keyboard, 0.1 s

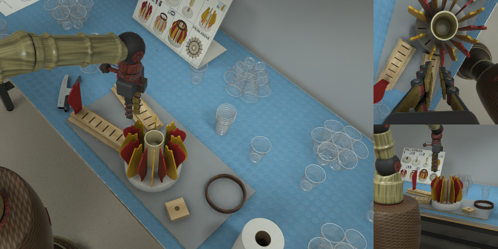R -86 996 752, -1 100 1, -32 0 -95, 14. Base. Camera 2096, 8 81 58, 100 -9 0

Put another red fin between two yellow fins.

> a4 f1 w26 q5
